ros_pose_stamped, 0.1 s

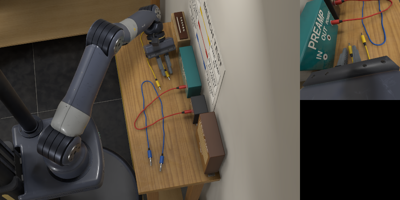R 473 268 15, 13 -76 -64, -99 -17 1, 17. Camera 276 -509 1538, 7 40 -91, 98 -21 -2
pose: {position: {x: 0.4734, y: 0.2682, z: 0.0155}, orientation: {x: 0.694, y: -0.582, z: 0.322, w: 0.274}}
gripper: {position: 0.0168}

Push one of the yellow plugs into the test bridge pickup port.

pose: {position: {x: 0.4726, y: 0.2678, z: 0.0150}, orientation: {x: 0.694, y: -0.582, z: 0.321, w: 0.275}}
gripper: {position: 0.0004}
